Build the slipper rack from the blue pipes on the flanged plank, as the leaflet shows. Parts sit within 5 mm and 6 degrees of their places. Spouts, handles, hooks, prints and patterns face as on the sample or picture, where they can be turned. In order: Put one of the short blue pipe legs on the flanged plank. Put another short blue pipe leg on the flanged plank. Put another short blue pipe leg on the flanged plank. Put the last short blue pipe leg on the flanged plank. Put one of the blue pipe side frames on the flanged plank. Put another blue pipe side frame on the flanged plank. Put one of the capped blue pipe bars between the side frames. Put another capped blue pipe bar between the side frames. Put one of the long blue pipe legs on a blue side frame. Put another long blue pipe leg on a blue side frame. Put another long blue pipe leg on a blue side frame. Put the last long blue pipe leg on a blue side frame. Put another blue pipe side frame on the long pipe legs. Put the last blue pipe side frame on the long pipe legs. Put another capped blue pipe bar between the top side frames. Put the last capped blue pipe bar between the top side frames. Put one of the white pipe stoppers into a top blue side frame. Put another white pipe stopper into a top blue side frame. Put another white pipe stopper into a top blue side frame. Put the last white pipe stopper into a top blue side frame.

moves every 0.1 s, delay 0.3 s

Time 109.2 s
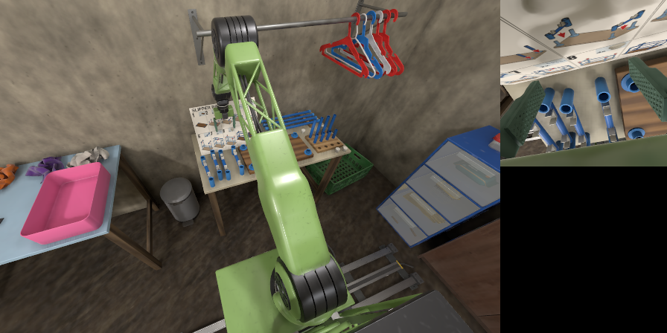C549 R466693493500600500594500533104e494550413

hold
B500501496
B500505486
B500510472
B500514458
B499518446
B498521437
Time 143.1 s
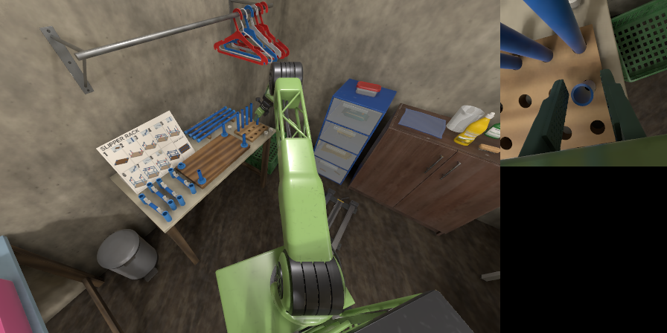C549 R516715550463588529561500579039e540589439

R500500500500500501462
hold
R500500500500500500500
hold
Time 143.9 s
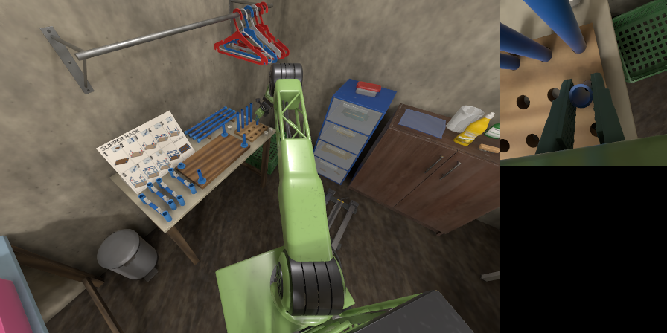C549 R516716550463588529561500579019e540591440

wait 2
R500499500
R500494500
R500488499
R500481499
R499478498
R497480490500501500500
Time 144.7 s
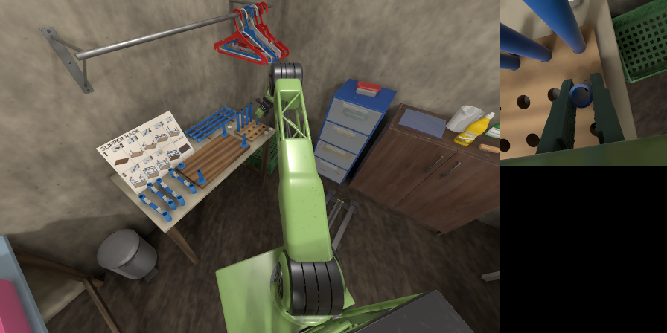C549 R516716550463588529561500579018e540590439

R494485479
R489491466500502500500
R486494457
R485495451499502500500
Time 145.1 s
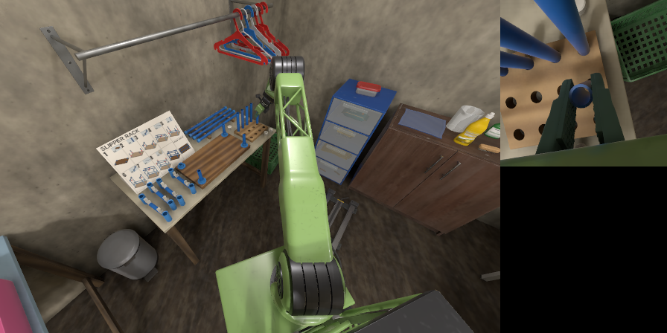C549 R515707548463588529562500579018e540582437

R485496451499502500500
R486496454499502500500
R488497460
R492499472499501500500
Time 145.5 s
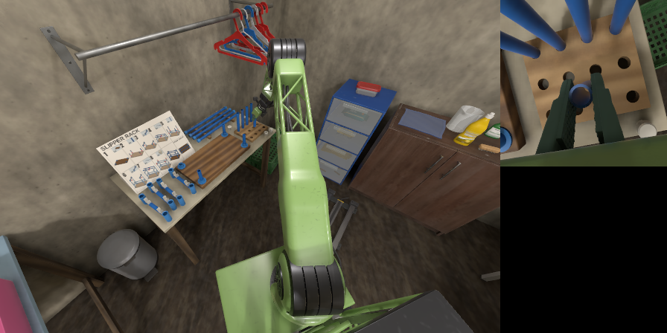C549 R510704531464588530564500577018e536566430

R495501483
R498502492
hold
hold
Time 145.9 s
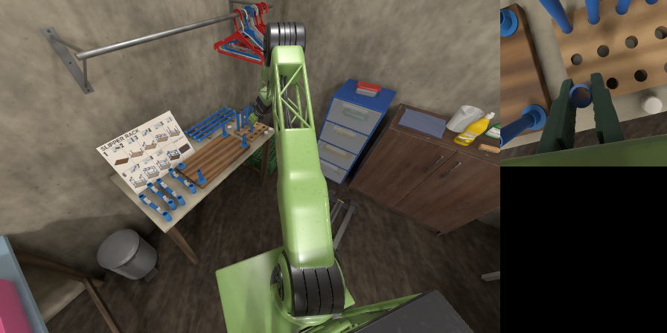C549 R505703514464588531566500575018e532555424

hold
hold
B499503504
B494510517
B486521534
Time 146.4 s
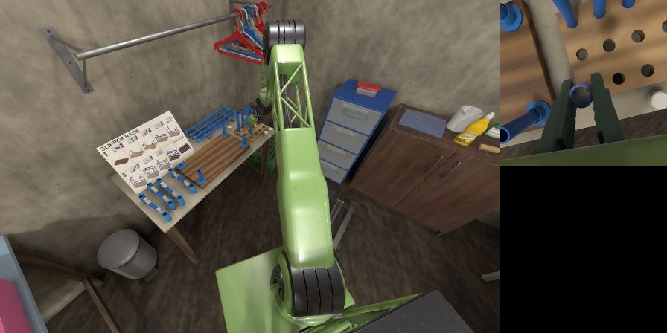C549 R504703512464588530566501575018e532554424

R498498499501501499500 B480532549
B477540559
B476544565
B478545565
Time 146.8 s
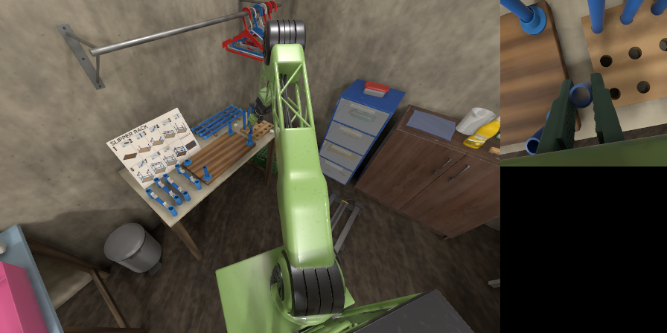C550 R504703512464588530566501575018e531554423

B483542559
B488535549
B493524534
B497512517
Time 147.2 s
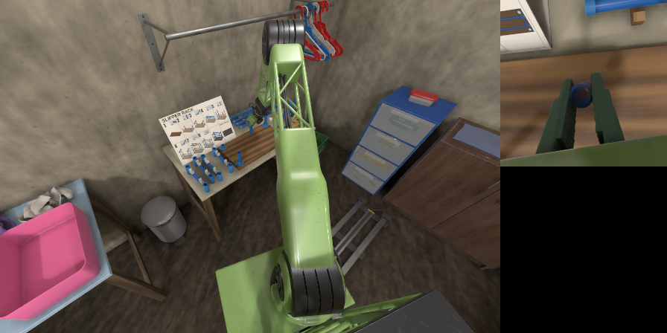C549 R504703512465588531566500575018e531554424

hold
hold
hold
hold
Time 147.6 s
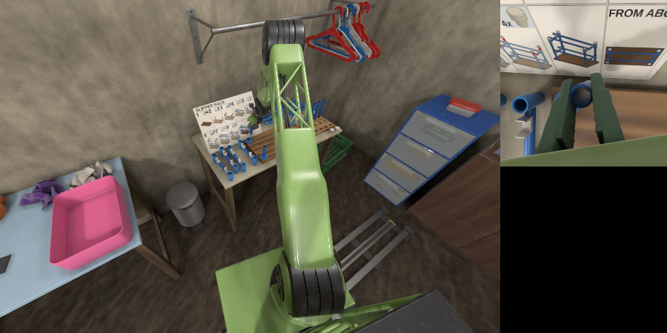C549 R504703512466588531567499575018e532554424

hold
hold
R499497498
R497494494
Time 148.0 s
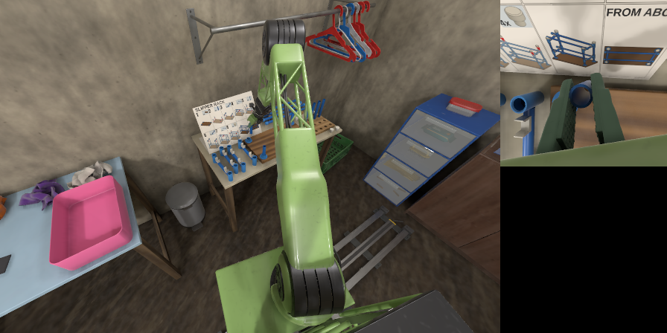C549 R504703512465588531566500575018e531554423

R495492485
R494493477
R493495475
R492499478499501500500
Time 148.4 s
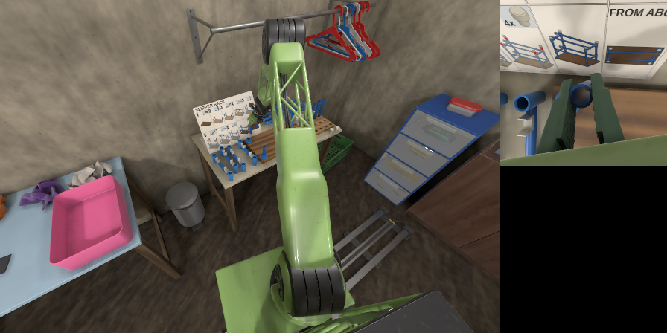C549 R504702511465588531566500575018e531553423

R494503485
R497504492
R500504498
hold
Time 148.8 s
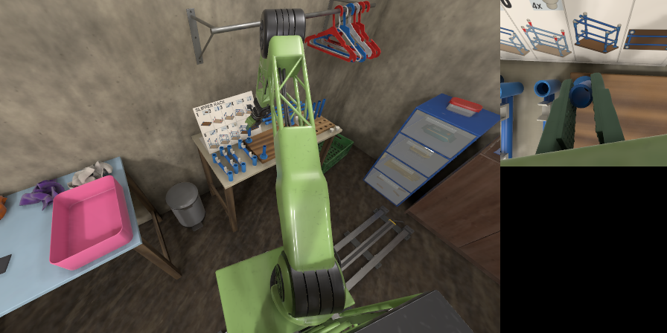C549 R501700501465588531567500574018e529547419

R500500500
hold
hold
R501503500501500500500
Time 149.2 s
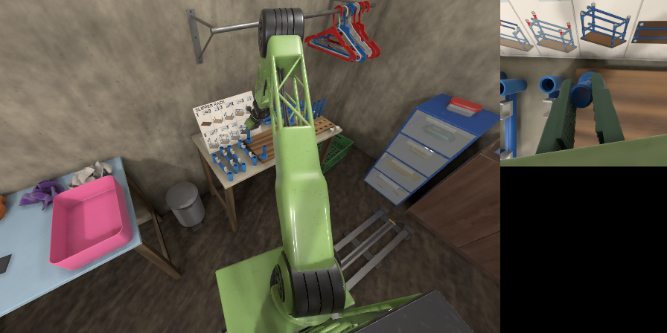C549 R500701499465588531567500574018e528547419

R501507501
R500509501
R500509500
R500510500
R500512500
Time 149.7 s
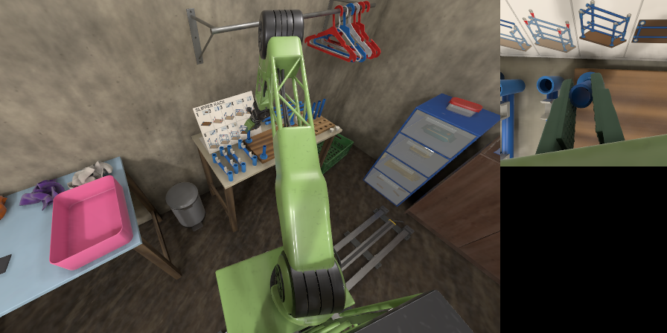C549 R500703499465588532567500574018e528548419

R500515500
R500519500
R499520501
R499518501
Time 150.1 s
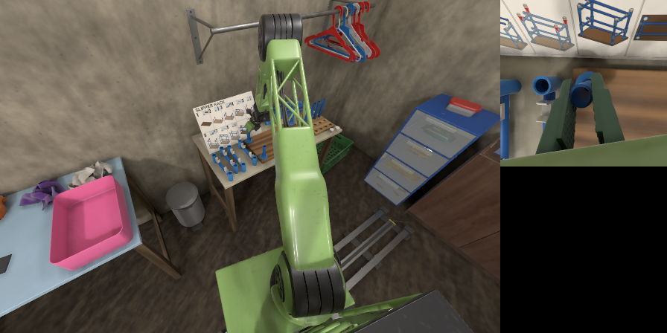C549 R500706499465588532567500574018e528550421

hold
hold
R499509500
R499506500
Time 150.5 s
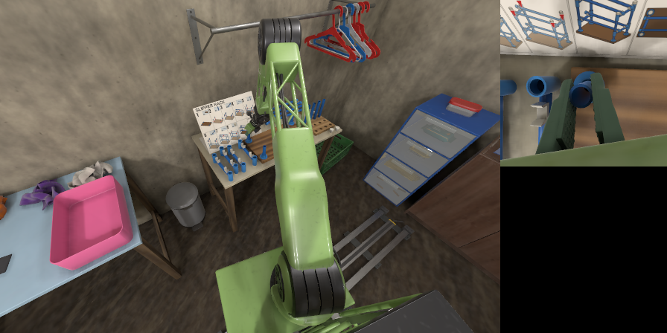C549 R500709500465588532567500574018e528553423

R499502500
R500499500500500500500
hold
hold
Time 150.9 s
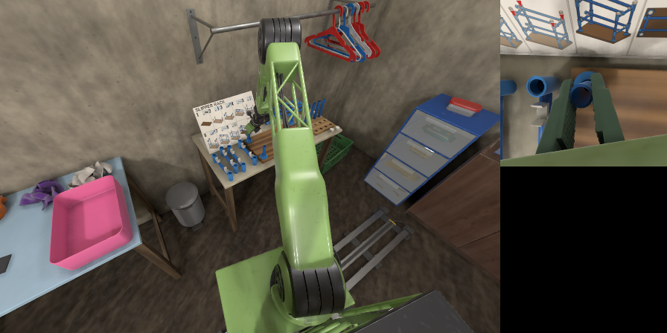C549 R500709499465588532567500574018e528553423

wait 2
R499498500500500500520
hold
R500499500
hold
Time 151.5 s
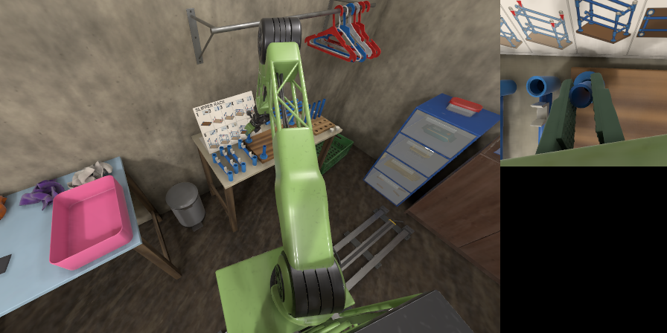C549 R500709499465588532567500574018e528553422

hold
hold
R500497500500501500500
R501492500500501499500
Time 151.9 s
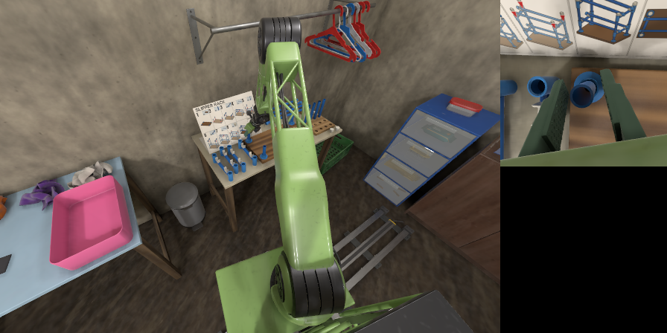C549 R500709499465588532567500574039e528552422

R502484498499501498500
R503478496497502497500
R504475493495504496500
R506480488494504494500
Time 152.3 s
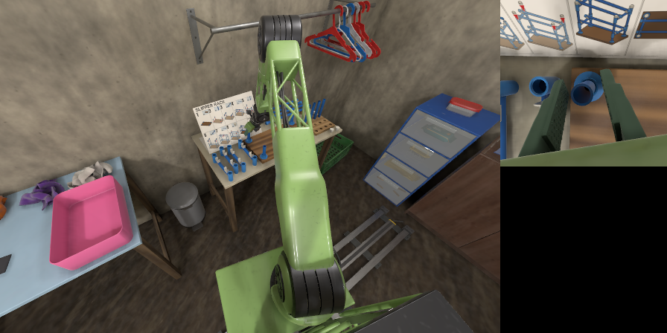C549 R500706499466588532568499573039e528551421

R507488482494504494500
R507497477493505494500
R507505472492506493500
R504510471492506492500
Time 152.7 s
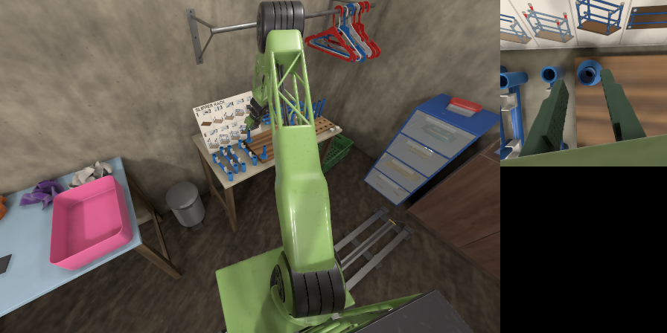C549 R503697495474593527572499570039e527542416

R499512472491506493500
R495513473491506493500
R493516474491506493500
R491517473490507493500
